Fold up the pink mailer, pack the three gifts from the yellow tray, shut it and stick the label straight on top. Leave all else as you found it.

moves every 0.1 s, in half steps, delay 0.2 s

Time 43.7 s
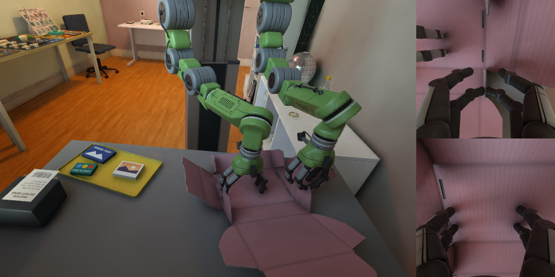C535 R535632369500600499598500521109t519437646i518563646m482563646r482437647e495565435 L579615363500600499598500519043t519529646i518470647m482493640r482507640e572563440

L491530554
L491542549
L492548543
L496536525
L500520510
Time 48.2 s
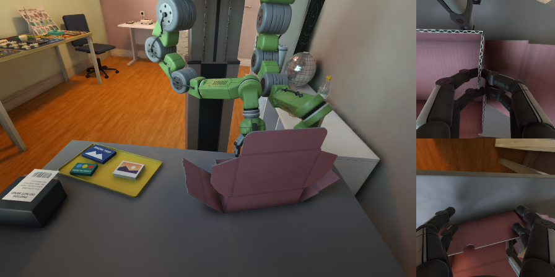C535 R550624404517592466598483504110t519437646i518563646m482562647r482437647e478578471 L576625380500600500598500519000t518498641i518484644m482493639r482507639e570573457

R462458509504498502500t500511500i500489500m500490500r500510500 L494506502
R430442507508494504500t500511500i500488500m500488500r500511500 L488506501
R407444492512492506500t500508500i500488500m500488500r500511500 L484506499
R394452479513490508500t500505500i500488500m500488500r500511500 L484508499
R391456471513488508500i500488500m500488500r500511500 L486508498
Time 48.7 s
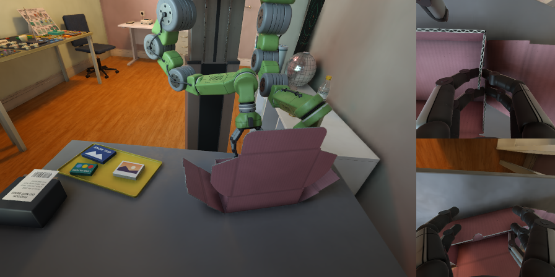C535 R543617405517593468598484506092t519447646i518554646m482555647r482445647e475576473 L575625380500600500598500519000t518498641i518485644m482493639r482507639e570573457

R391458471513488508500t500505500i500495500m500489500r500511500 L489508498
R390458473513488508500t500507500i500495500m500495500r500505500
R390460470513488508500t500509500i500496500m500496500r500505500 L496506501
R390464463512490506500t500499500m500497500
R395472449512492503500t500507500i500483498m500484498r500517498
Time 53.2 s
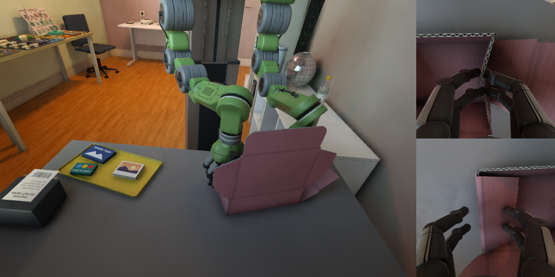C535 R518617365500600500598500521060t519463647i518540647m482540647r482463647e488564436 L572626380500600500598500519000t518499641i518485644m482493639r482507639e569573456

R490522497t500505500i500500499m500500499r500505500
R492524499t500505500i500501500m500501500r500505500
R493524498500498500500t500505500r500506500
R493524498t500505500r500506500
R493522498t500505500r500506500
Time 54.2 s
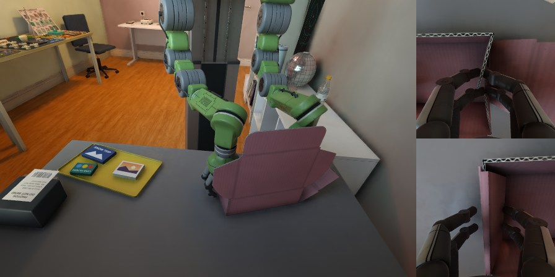C535 R516628364500600500598500522043t519478647i518538647m482538647r482478647e487568436 L572626380500600500598500519000t518499641i518485644m482493639r482507639e569573456

Rt500505500r500506500
Rt500505500r500506500
R498502501t500505500r500506500
Rt500505500r500506500
Rt500505500r500506500
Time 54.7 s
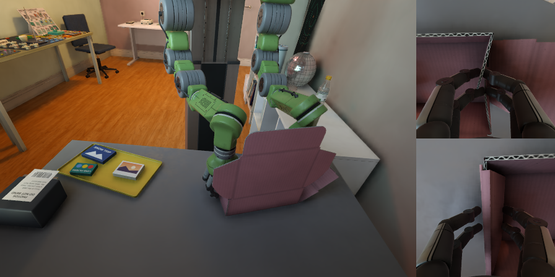C535 R515628364500600500598500522036t519486647i518538647m482538647r482487647e487569436 L572626380500600500598500519000t518499641i518485644m482493639r482507639e569573456

Rt500505500r500506499
R500502500t500501500r500502499
Rt500508496i500485498m500485498r500514493
R501502502t500517490i500470492m500470492r500526484
Rt500523486i500462487m500462487r500534477
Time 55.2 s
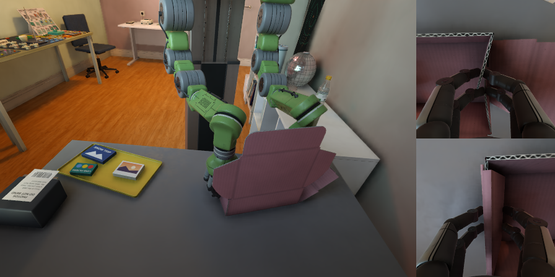C535 R515629364500600500598500522030t519492647i518538647m482538647r482492647e487569436 L572626380500600500598500519000t518499641i518485644m482493639r482507639e569573456

Ri500474491m500474491r500529480
Rt500517491i500479493m500479493r500528483
R504496502500498500500
Ri500479492m500479492
Rr500527481
R507498502t500512493i500483494m500483494r500521487
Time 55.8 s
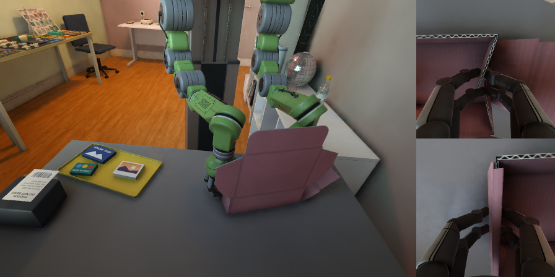C535 R514629364500600500598500522003t519501643i518521644m482521644r482502644e486569436 L572626380500600500598500519000t518499641i518485644m482494639r482508639e569573457

R510498503t500504497i500494498m500494498r500508496
R512496503t500499500i500501500m500501500r500499500
R516494505t500499500
R518490507t500500499i500503500m500503500r500500499
R514470505t500501498i500503500m500503500r500501498
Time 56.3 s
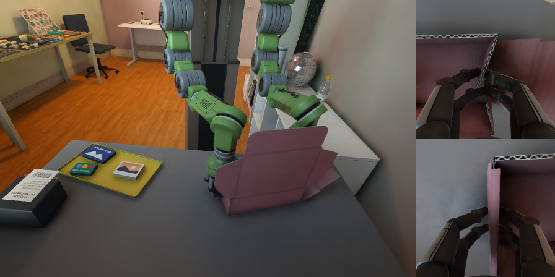C535 R515629364499600500597501522007t519498645i518521644m482522644r482499645e487569436 L572626380500600500598500519000t518499641i518485644m482494639r482508639e569573457

R510448503t500497498i500506501m500506501r500498498
R507434502t500483499i500514501m500514501r500484498
R504432502t500475499i500522501m500523501r500472498
R494434499t500471499i500522500m500521500r500469498
R485444496t500481500i500512501m500512501r500474498
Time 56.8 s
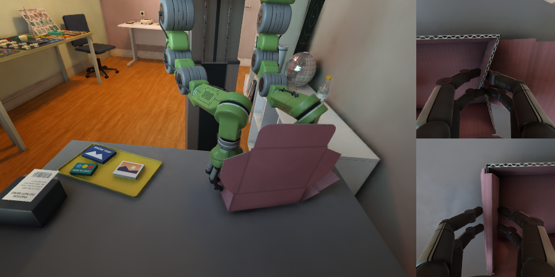C535 R517619365500600500597500523032t519484645i518532646m482533646r482485646e488565436 L572626380500600500598500519000t518499641i518485644m482494638r482508639e569573457

R468466494t500495502i500496501m500496501r500490501
R458486491t500503502i500487501m500487501r500503502
R465498494i500488500m500488500r500505502
Rt500503501i500495500m500490500r500505502
Rt500502500i500495500r500505501
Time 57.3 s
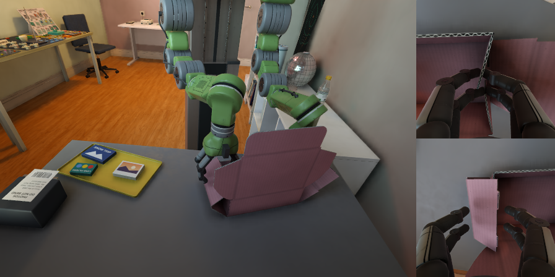C535 R511610363500600500597500523059t519465646i518540647m482540647r482461646e486560435 L572626380500600500598500519000t518499641i518485644m482494639r482508639e569573456

Rt500505499i500492499m500493499r500508499
Rt500501500i500498500m500499500r500502500
Ri500499500r500501500
hold
Rr500499500
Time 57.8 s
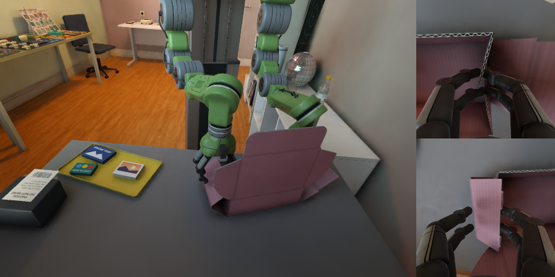C535 R510610363500600500597500523048t519468647i518533647m482532647r482468646e485560435 L572626380500600500598500519000t518499641i518485644m482494639r482508639e569573456

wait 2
R508484501502498486500 L500508503497500500500
R513472500507498472500 L500508503496500498500
R495474496510498460500 L500510503496500498500
R472488493511498452500 L498512501494500499500
R460512490513500450500 L498512504494500499500
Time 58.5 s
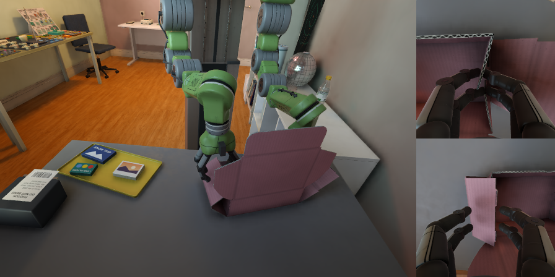C535 R512607363512599503596488523049t519467647i518533647m482533647r482467647e484559434 L572626380501600498598500519000t518499641i518485644m482493639r482508639e568574457

R463532490513500453500 L498514504496500498500
R475550494511500462500 L500516503496500498500
R492552499507500472500 L500516503494500499500
R514534505501500492500
R532512509496502511500
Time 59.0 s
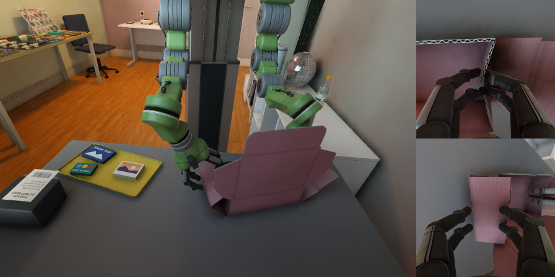C535 R505613361549586513584450521049t519467647i518533647m482533647r482467647e473560431 L571626379502600492598500519000t518499641i518485643m482493639r482508639e568575460

R544496512492500526500
R544492512491500532500
R541494512491500534500
R540498510491500534500 L501514504502500499500
R541504512491500534500
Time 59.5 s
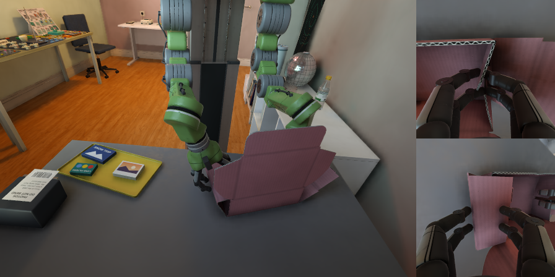C535 R513615363536593509590463523050t519467647i518533647m482533647r482467647e477563433 L572626379502600491598500519000t518499641i518485643m482493639r482507639e568576461

R538504511491500534500
R529508508491500534500
R519510506491500532500t499500499
R511510504496500521500r500501500
hold
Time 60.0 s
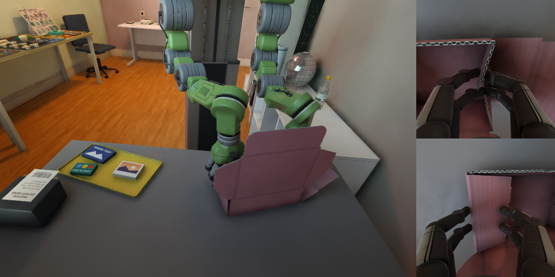C535 R521617365506600501597494524050t519466647i518533647m482533647r482466647e487562435 L572626380502600491598500519000t518499641i518485643m482493639r482508639e568576461

Rt500502500r500502500
hold
hold
R497506500t500499500i500495500m500495500r500500501
R493514498r500499500
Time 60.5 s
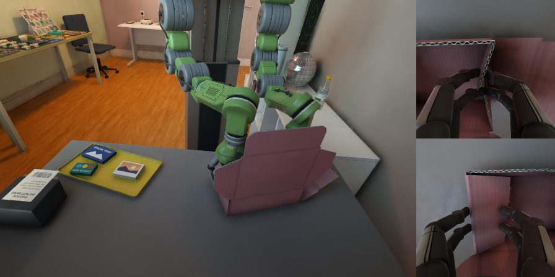C535 R521617365500600500597500524050t518466646i518533647m482533647r482466647e490562435 L572626380502600491598500519000t518499641i518485643m482493639r482508639e568576461

R490518497i500495500m500495500
R489516498i500494500m500495500
R489518498i500499500m500499500r500501500
R488518497t500506499i500490497m500490497r500510498
R486518498
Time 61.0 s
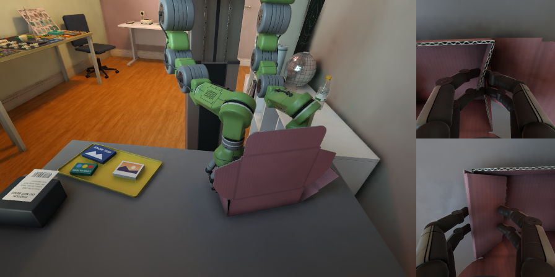C535 R520621364500600500597500524048t518465646i518529647m482529647r482465647e489563435 L572626380502600491598500519000t518499641i518485643m482493639r482507639e568576461

R486518498t500506500i500490498
R485518496t500503500i500493499m500493499
R486518495t500504500i500492499m500492499r500504500
R488516497t500504499i500492499m500492499r500505500
R489516498t500505499i500491498m500492498r500506499
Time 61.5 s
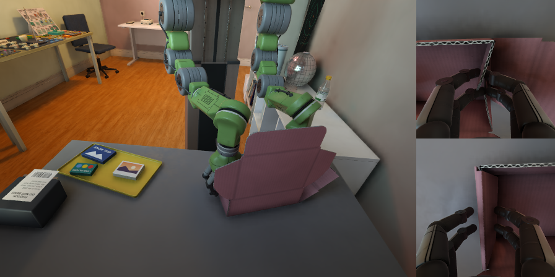C535 R517626363500600500597500524034t518472646i518522645m482522645r482475645e488566435 L572626380502600491598500519000t518499641i518485643m482493639r482507639e568576461

R492510499t500506499i500491498m500491498r500507499
Rt500506499i500491497m500491498r500508498
R497504500t500507499i500490497m500490498r500508498
R497506500t500507499i500488497m500488497r500508498
R494508499t500506498i500487496m500488496r500507498
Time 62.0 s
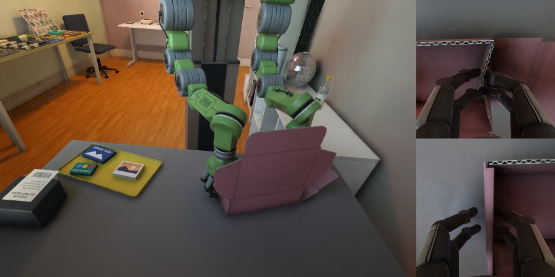C535 R516628363500600500597500524018t518480644i518515644m482515644r482484644e487567435 L572626380502600491598500519000t518499641i518485643m482493639r482507639e568576461

R494510499t500506499i500486496m500486496r500508498
Rt500505498i500487495m500487495r500508497
Rt500505499i500486495m500486495r500509497
Ri500486494m500486494r500511496
Rt500505498i500485493m500484493r500512495
Rt500506498i500483493m500483493r500513495
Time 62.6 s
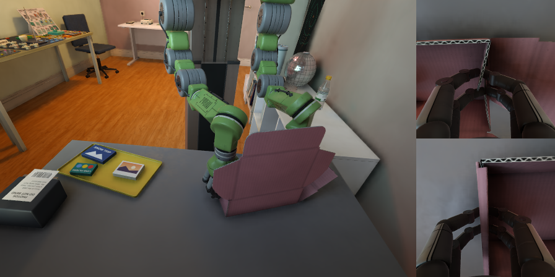C535 R516629363500600500597500524004t518489643i518509643m482509643r482489643e487567435 L572626380502600491598500519000t518498640i518485643m482493639r482507639e568576461

Rt500507497i500482492m500482492r500514494
Ri500481491m500481491r500516493
Rt500508496i500480490m500480490r500517492
Rt500509495i500479489m500479489r500518491
Rt500510495i500478488m500478488r500519491
Ri500477488m500477488r500520490
Rt500511495i500476487m500476487r500521490
Rt500512494i500475486m500475486r500522489
Rt500513494i500474485m500474485r500523488
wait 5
R493512500
R493516500
R493520500
R493524500
R493524500
hold
R493524500
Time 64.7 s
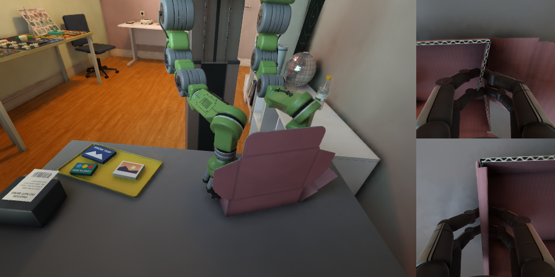C535 R516629363500600499597500524003t518489643i518508643m482509643r482490642e487568434 L572626380502600491598500519000t518498640i518485643m482493639r482507639e568576461

hold
R493522500t500510495i500480490m500480490r500517492
R494512502t500503499i500493498m500493498r500506498
R496502501t500499500i500500501m500500501r500500501
R497498502t500499500i500501500m500501500r500499500
R497498502t500498500i500501500m500501500r500498500
Rt500498500i500501499m500501499r500498500
Rr500498500
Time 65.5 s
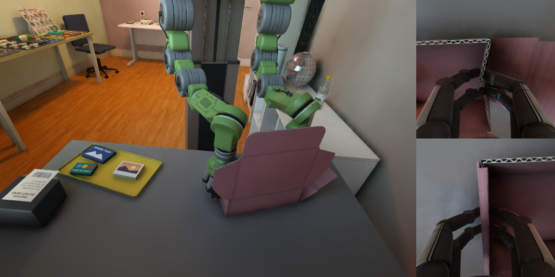C535 R516629363500600500597500524007t518488643i518511644m482512644r482488643e487567435 L572626380502600491598500519000t518498640i518485643m482493638r482507639e568576461

Rr500499500
Ri500499499m500499499
R501494502t500499500i500500499m500500499r500499500
R501474502t500490502i500512501m500512501r500489502
R500450500t500484503i500521502m500521502r500483503
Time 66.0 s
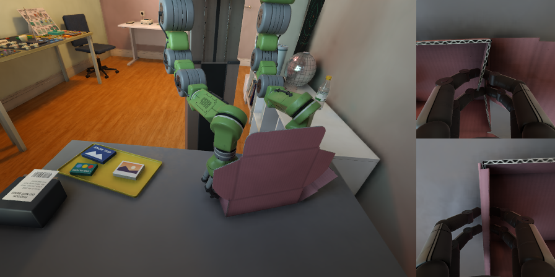C535 R515629363500600500597500524011t518486643i518513644m482513644r482487643e487567435 L572626380502600491598500519000t518498640i518485643m482493639r482507639e568576461

R498438501t500484503i500524502m500523502r500484503
R498438501i500519501m500519501r500489502
R494440499i500512501m500512501
R488446497t500498500i500499500m500506500
R470468493i500494500m500496500r500498500
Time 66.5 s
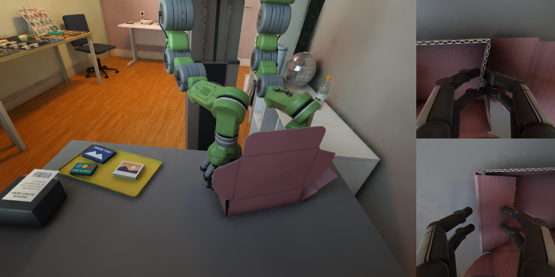C535 R515616363500600500597500524054t518469646i518539646m482539646r482469646e487562435 L572626380502600491598500519000t518498640i518485643m482493639r482507639e568576461

R456486488i500492500m500492500e484504495 Le500502500
R464498492m500492500
hold
Rm500497500
hold
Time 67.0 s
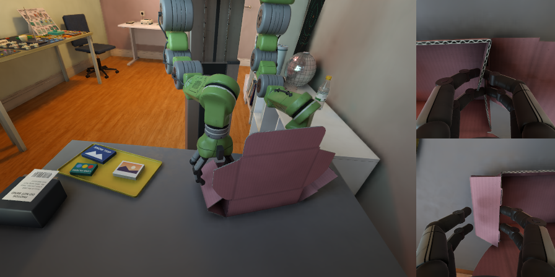C535 R508610361500600500597500524051t518467646i518534646m482535646r482467647e484560434 L571626380502600491598500519000t518498640i518485643m482493639r482507639e568576461

hold
hold
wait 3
R502500499
hold
hold
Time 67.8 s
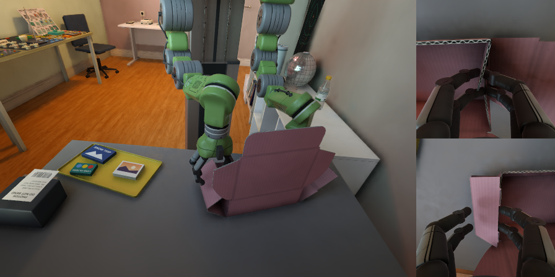C535 R508610361500600500597500524050t518467646i518533646m482533646r482467646e484560434 L571626380502600491598500519000t518498640i518485643m482493639r482507639e568576461

hold
R504488499502498483500
R505478494505498466500
R491478484508498454500
R475494476507498450500
R470518473506498451500
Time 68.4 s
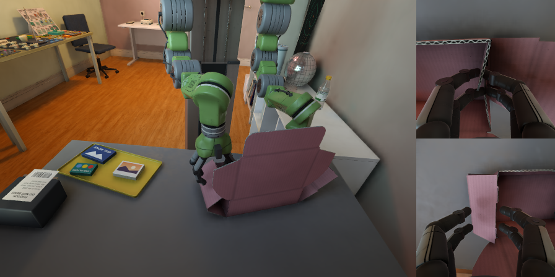C535 R509608360511599501596489525050t518467646i518533646m482533646r482467646e482559433 L572626380502600491598500519000t518498640i518485643m482493639r482507639e568576461

R472540476505498456500
R484554482504498465500
R499554488501500474500
R520534500498502491500
R539506508494502509500
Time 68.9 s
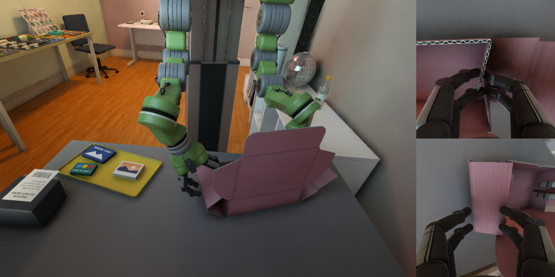C535 R504613355548587507584452525050t518467646i518533646m482533646r482467646e472562427 L571626380502600491598500519000t518498640i518485643m482493639r482507639e568576461

R548488514492502523500
R549484516493502530500
R548488514492502533500
R546494511491502534500
R543502511489504536500r500501500
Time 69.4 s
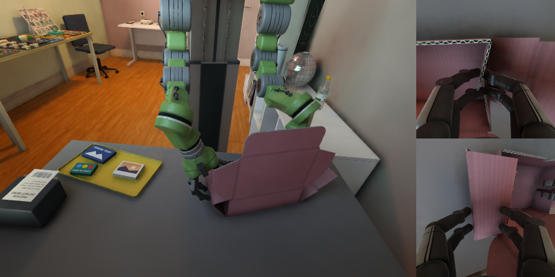C535 R512616356541591503588459526050t518467646i518533646m482533646r482466646e476564430 L571626380502600491598500519000t518498640i518485643m482493639r482507639e568576461

R540504510489504536500
R532510509491502534500
R520512507491502532500t501500500
R511510504494502522500
hold
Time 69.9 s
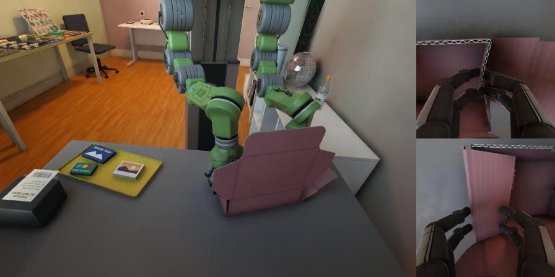C535 R521616358512599495596490526050t518467646i518533646m482533646r482466646e487563433 L571626380502600491598500519000t518498640i518485643m482493639r482507639e568576461

Rr500502500
Rt500501500
Rt499500500i500498500m500498500r500501500
R496508501i500495500m500496500r500499500
R492516499m500496500
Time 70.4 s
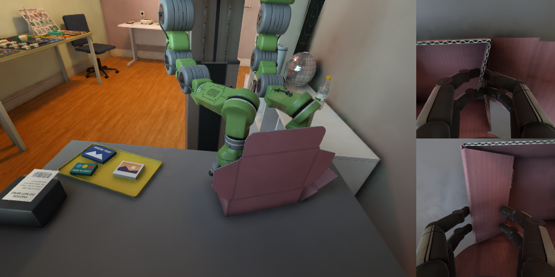C535 R522618358502600492597500525051t519467646i518533646m482533646r482467646e490563433 L571626380502600491598500519000t518498640i518485643m482493639r482507639e568576461

R489520498m500495500
R489518496i500501500m500496500
R489520498m500496500
R488520497m500496500
R489522498t500505499i500493499m500494499r500507499
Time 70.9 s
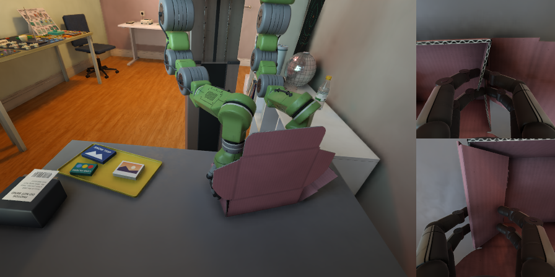C535 R521621358502600493597500525047t518466646i518530646m482528646r482466646e489565433 L572626380502600491598500519000t518498640i518485643m482493639r482507639e568576461

R489520498t500506499i500490498m500492498r500509498
R489520498t500506499m500492498r500509498
R489518498t500505499i500493499m500492498r500507499
R492512499t500505500i500494500m500493499r500506500
Rt500506499i500493499m500492498r500506499
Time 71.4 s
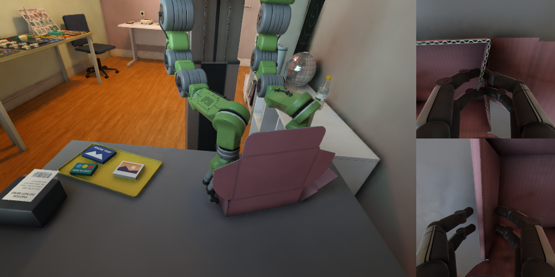C535 R518626357502600492597500525036t518472646i518524645m482522645r482474645e488567433 L572626380502600491598500519000t518498640i518485643m482493639r482507639e568576461

R500504500t500506499i500492498m500491498r500507499
R500504500t500507499i500491498m500490498r500509498
R500504500t500506499i500491498m500489498r500509498
R500504500t500507499i500491498m500489498r500509498
Rt500507499i500490497m500488497r500508498
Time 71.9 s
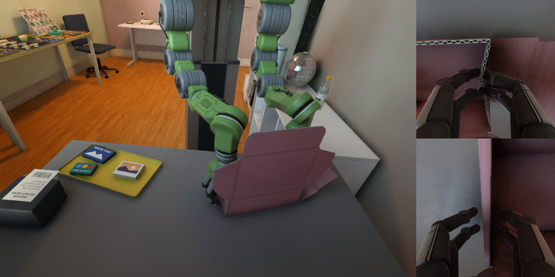C535 R517628357502600492597500525018t518480644i518514643m482513643r482483644e487568433 L572626380502600491598500519000t518498640i518485643m482493639r482507639e568576461

Rt500507499i500489497m500487496r500508498
Rt500506498i500489496m500486495r500509497
R494502499i500488495m500486494r500511496
Rt500506497i500487494m500484493r500512495 L500514503t500493496i500512495m500508496r500491496
R496504501i500486493m500483492r500513494 L500510503t500498499i500504499m500503499r500497499
R498504501t500507497i500484493m500482492r500514494 L500506503t500499500i500501500m500501500r500499500
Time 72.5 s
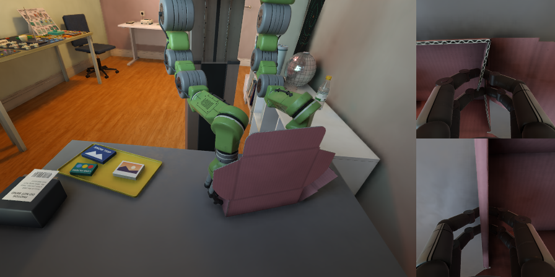C535 R517629357502600492597500525004t518489643i518509643m482509644r482489643e488568433 L572626380502600491598500519000t518498640i518484643m482493639r482507639e568576461

R498506501t500508496i500484492m500481490r500515493 L500502503m500501500
R498506501t500509496i500483492m500480490r500517492 L500492503t500499500
Rt500510495i500482491m500480489r500518491 L500464503t500499499
Rt500511495m500479489r500519491 L497432502m500502499
Rt500512494i500481490m500478488r500521490 L490416500499500506500i500503499
Rt500514493r500523488 L478422501500500513500t500498499m500503499
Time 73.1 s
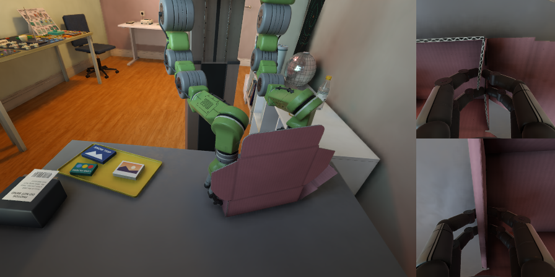C535 R517629357502600492597500525003t518488644i518508643m482508643r482488643e487568434 L572621380502600492598500519001t518499641i518483644m482492639r482509640e568575461

Rm500479489r500525487 L450458500498502531500i500504499r500497499
Rt501517492i500481490m500479489r500527485 L423498500499504548500t501497498m500504498r500497498
L406526501497506560500r500496498
Rt501519490i500484491m500478488r500528484 L400530500495506561500t500496498i500505498m500507496r500493497
L400532497496504558500m500503499r500497499
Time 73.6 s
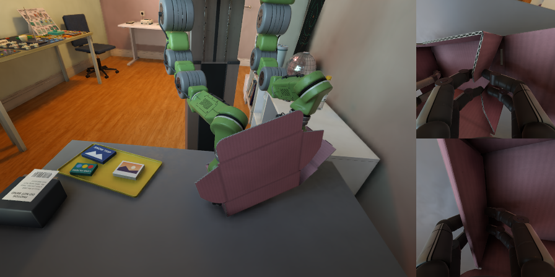C535 R517629357502600492597500525003t518486645i518505642m482506642r482487644e487568434 L559611380478597491596524517002t518500642i518482645m482492640r482510640e569568461

L405538493495502551500t500511505i500496502m500491508r500508507
Rt500516492i500480489m500476487r500526486 L414542489496502538500i500494503r500508508
L420544487496502528500t501515505i500495502m500488506r500511506
L426546485496500518500i500503501m500497502r500502502
L432546483498500511500
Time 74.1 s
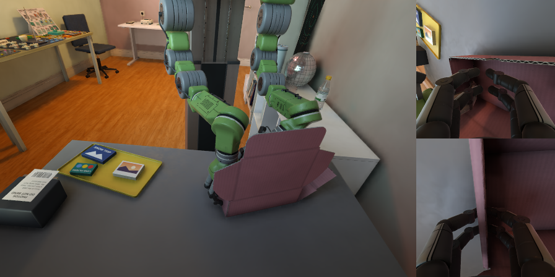C535 R518629357502600492597500525003t518488643i518507643m482508643r482489643e488568434 L535620379440579490578561513012t518509645i518481646m482487645r482514646e569574462

L445538486
L460526490497500502500
L476520495
L489518498
L496512501
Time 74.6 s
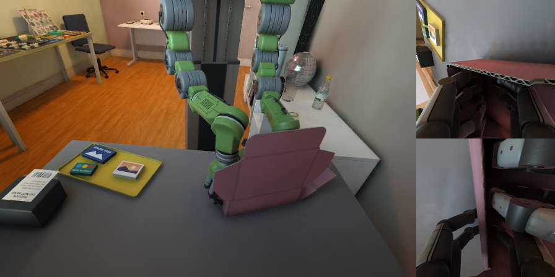C535 R518629357502600492597500525003t518488643i518507643m482508643r482489643e488568434 L520629376434574490573567512014t519514646i518485646m482485646r482515646e565578459

hold
L497508502502500499500t499501501r500503501
Lt499502501m500498501r500504501
Lr500505502
hold
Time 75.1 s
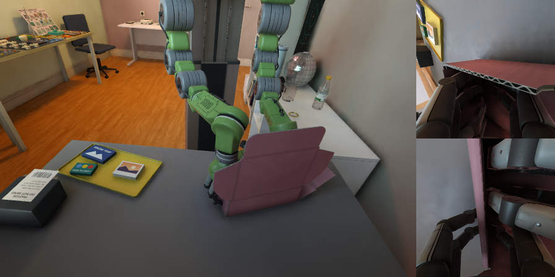C535 R517629357502600492597500525003t518488643i518507643m482508643r482489643e488568433 L520630375434574489573567512013t519513646i518485646m482486646r482512646e565578459

L497506502501500502500t500503501r500506502
R500508503 L498500501500498510500m500497501
R500510503 L498492501497498520500t500503501r500506502
R500514503 L498490501495496524500
R500516503 L498490501497496522500t500499500
L494496499499498516500r500499499
L490502497m500500499r500497499
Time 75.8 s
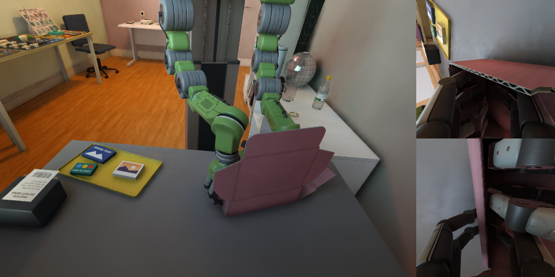C535 R517629357502600492597500525003t518488643i518507643m482508643r482489643e488568433 L519628375427567486566574512015t518516647i518485646m482485647r482517648e566580461

L490512497
L492520499500500500500m500498501
hold
Lm500496502
L493510500m500496502r500505501
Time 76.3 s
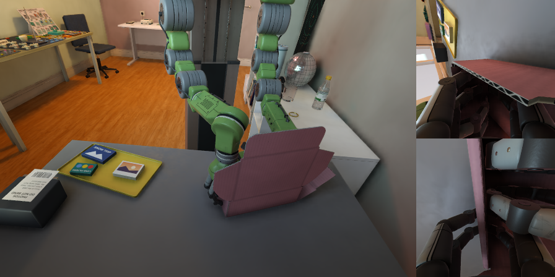C535 R517629357502600491597500525003t518488643i518507642m482508643r482489643e488568433 L518628375422561485560579512014t518515647i518485646m482488645r482513646e567581461

Lm500495502r500506501
hold
Lm500494502r500508502
Rt500512494i500485492m500481490r500520490 Lm500493503r500509503
R500508503502498499500t500504498i500495498m500493497r500507497 Lr500510503
R498502501502496499500t500499500i500501500m500500501r500500501 Lm500492503r500511503
R497498500503496500500t500499500i500501500m500501500r500499500 Lr500512503
R497494500t500498500i500501500m500502500r500499500 Lm500491503
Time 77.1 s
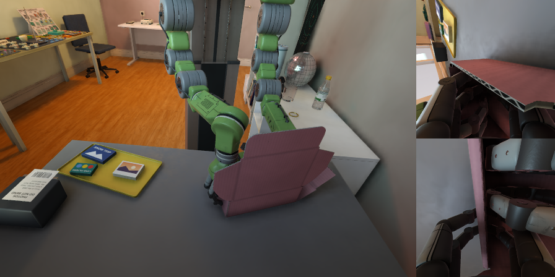C535 R517629357502600492597500526004t518487643i518508643m482508644r482488643e488568433 L518629375423561484560579512014t518515647i518485646m482488646r482511645e567581461

R498474501500498500500t500498500i500502500m500502500r500499500 Lr500513503
R500448503t500494501i500508501m500508501r500495501 Lm500490503r500514503
R501434502t500486502i500518502m500518502r500485502 Lm500490504r500515504
R498434501t500484502i500520503m500520502r500481502 Lm500489504r500516504
R492442499t500489502i500516503m500516502r500486502 Lr500517504
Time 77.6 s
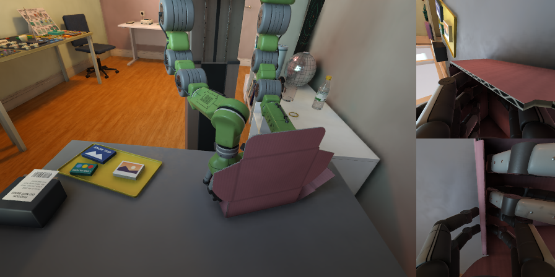C535 R517622356502600492596500528015t518482644i518513644m482513645r482483644e487566433 L518629374423561484560579512014t518515647i518485646m482488646r482511645e567581461

R482450496t500495501i500509501m500509501 Lm500488504r500517504
R467468490 Lm500487504r500518504
R458486487t500499500i500502500
R467500492m500501500 Lm500486503r500519503
R486500498
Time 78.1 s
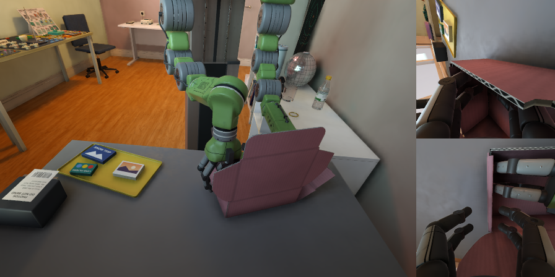C535 R513610355502600492596500528047t518468646i518532646m482532647r482467647e486561432 L518629374423561484560579512014t518515647i518485646m482488646r482512646e567581461

Lm500485504r500520503
Lm500484504
Lr500521503
Lm500483504
Lr500522503
Lm500482504
